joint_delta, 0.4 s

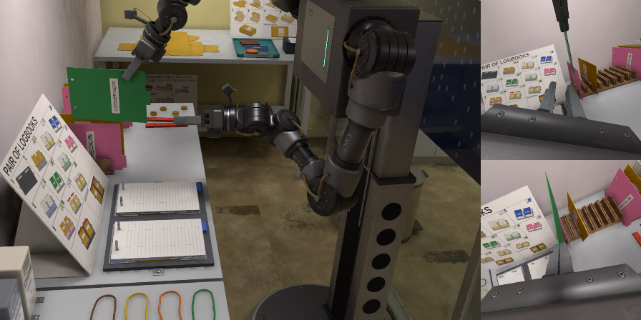R joints 121 4 -118 101 -71 -8 18, 613 -97 1159, 55 -14 -82, -25 -97 0, 1. L joints 6 -3 -64 117 59 -25 -53, 485 -29 1050, 98 -21 -6, -22 -86 -46, 20. Torso joints 826. Base. Camera 613 1293 1616, -20 -87 -46, -98 20 5

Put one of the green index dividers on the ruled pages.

R500499500498500501499499 L548466507466485482677500 B500500500
